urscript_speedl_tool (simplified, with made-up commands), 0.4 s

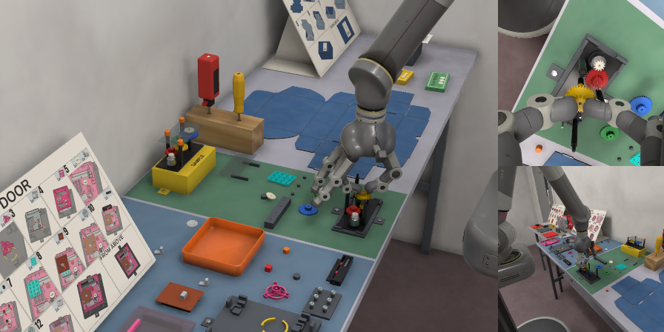R 255 926 1485, -1 100 0, -100 -1 -10, 5, tips 0 -16 158, 30 105 172, 0 12 160, -30 97 176. Base. Camera 1002, 1 50 86, 100 -1 0

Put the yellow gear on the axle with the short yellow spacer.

speedl(in_tool([0.000, 0.000, 0.009, 0.00, 0.00, 0.00]), a=5)
rq_move(255)
set_thumb([0.000, 0.000, 0.000])
set_index([0.000, 0.000, 0.000])
set_middle([0.000, 0.000, 0.000])
set_ring([0.000, -0.004, -0.001])
set_base([0.000, 0.000, 0.000])
